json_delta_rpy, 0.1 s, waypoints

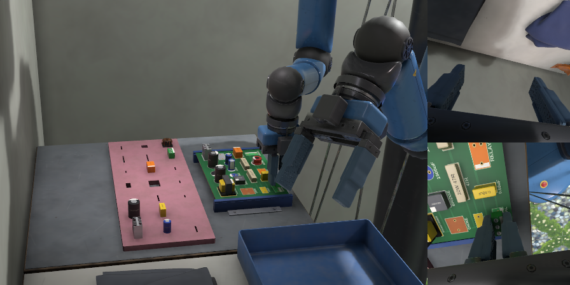R 295 -53 52, 0 0 -100, -93 36 0, 14. L 607 379 315, 65 20 -73, -7 98 20, 94. Base. Camera 1129 908 700, -52 -75 -41, -83 55 3

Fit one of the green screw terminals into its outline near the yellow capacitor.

{"right": {"position": {"x": 1.2, "y": 1.7, "z": -8.1}, "rotation": {"roll": 0.0, "pitch": 0.3, "yaw": -0.1}, "grip": 0.11}, "left": {"position": {"x": -0.2, "y": 0.1, "z": -0.7}, "rotation": {"roll": -0.1, "pitch": 0.0, "yaw": 0.0}}, "base": {"forward": 0.4, "left": -0.2, "turn_left": 0.0}}
